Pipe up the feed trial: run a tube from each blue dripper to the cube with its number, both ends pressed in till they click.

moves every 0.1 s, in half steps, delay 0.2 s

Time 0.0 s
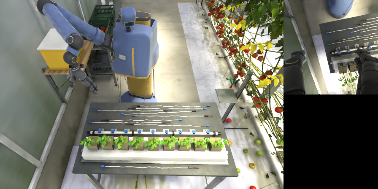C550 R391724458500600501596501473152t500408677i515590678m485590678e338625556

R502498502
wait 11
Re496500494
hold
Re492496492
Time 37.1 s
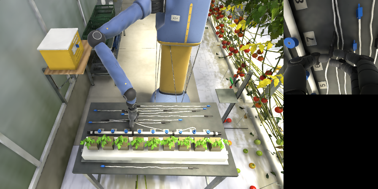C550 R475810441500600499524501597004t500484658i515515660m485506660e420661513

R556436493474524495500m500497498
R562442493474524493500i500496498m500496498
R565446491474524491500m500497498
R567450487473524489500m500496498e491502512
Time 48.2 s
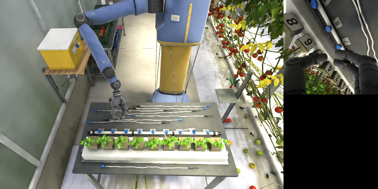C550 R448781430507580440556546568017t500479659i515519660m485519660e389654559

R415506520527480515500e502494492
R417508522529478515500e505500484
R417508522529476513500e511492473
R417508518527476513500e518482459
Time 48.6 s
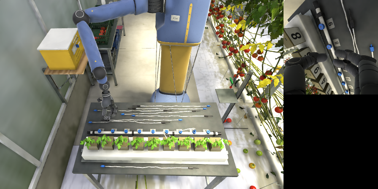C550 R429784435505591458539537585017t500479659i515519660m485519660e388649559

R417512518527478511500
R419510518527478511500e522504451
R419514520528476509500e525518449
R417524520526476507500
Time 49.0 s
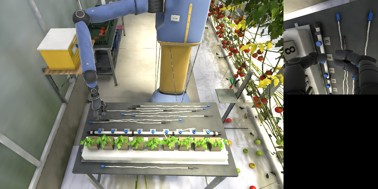C550 R410787440503598478520520596017t500479659i515519660m485519660e391646554

R417532518522480507500e529532441
R431540517516486505500e526544455
R453550514510490502500e524548459
R476548507
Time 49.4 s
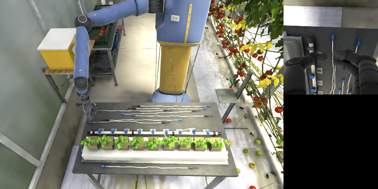C550 R391793445501600496503504600017t500479659i515519660m485519660e395650545

R492542504
R500526502500500504500
R502510502
hold
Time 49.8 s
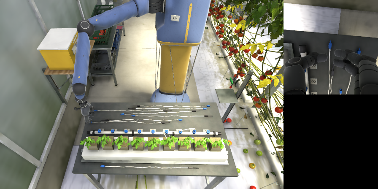C550 R386804447501600500500500600017t500479659i515519660m485519660e398657540

R502496502500500500500
hold
hold
hold
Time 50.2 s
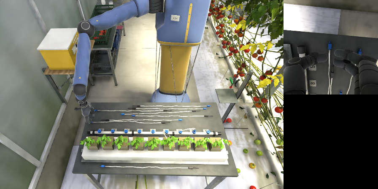C550 R386805447500600500500500600017t500479659i515519660m485519660e399658539

hold
hold
R504494500
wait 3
R502518500
R500538498
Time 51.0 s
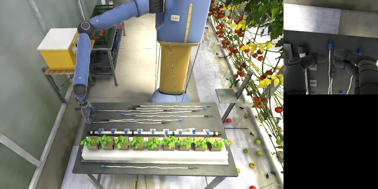C550 R386805446500600500500500600017t500479659i515519660m485519660e399658539

R500542498
R500534498
R502528502
R502520502
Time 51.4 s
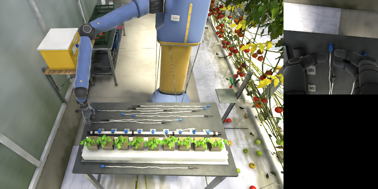C550 R386812446500600500500500600017t500479659i515519660m485519660e401663536

R502516502
R502512502
R502504502
hold
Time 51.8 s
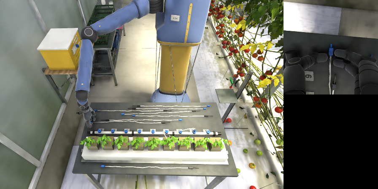C550 R386818446500600500500500600017t500479659i515519660m485519660e403667535

hold
Rt500505500i500496500m500496500
Ri500495500m500495500
Rt500505500i500495500m500495500
Rt500504500i500495500m500495500
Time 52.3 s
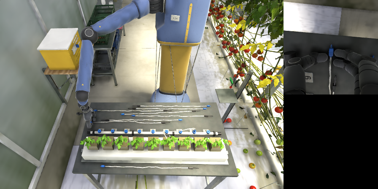C550 R386819446500600500500500600016t500480659i515519660m485518660e403667534

Rt500498500i500499500m500495500
Rt500498500i500501500m500495500
Rm500494500
Ri500501500m500495500
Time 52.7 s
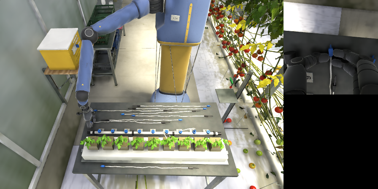C550 R386819446500600500500500600006t500484659i515514660m485512660e403667534

Rm500495500
Rm500495500
Rt500503499i500498499m500499499
Rt500506497i500496498m500498497
